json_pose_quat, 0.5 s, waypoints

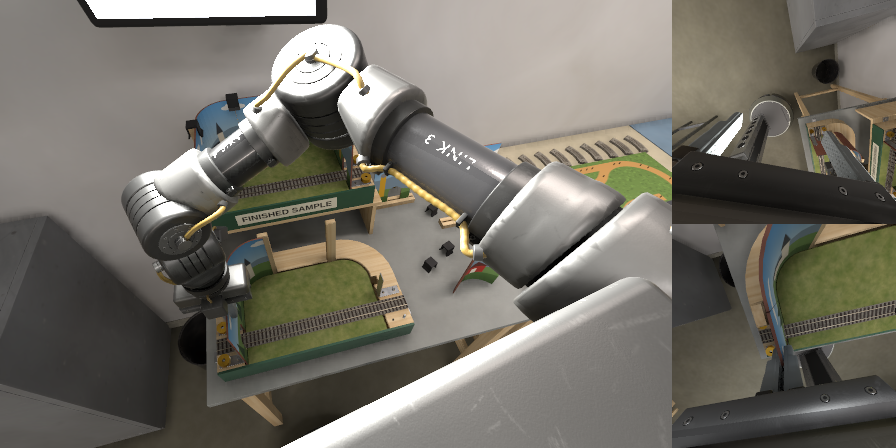R 421 58 190, 0 0 -100, -15 -99 0, 3. L 331 400 498, 0 -1 -100, 82 -57 0, 110. Base. Head -23 52. Camera 119 -29 767, 57 -24 -79, -39 -92 0
{"right": {"position": [0.421, 0.058, 0.190], "rotation": [0.000, 0.997, -0.077, -0.001], "gripper": 0.003}, "left": {"position": [0.331, 0.400, 0.498], "rotation": [0.003, 0.887, 0.462, -0.001], "gripper": 0.110}, "base": [0.000, 0.000, 0.000], "head": [-0.403, 0.907]}

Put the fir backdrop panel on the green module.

{"right": {"position": [0.421, 0.058, 0.186], "rotation": [0.001, 0.997, -0.078, -0.001], "gripper": 0.000}, "left": {"rotation": [0.003, 0.887, 0.462, 0.000]}, "head": [-0.401, 0.907]}
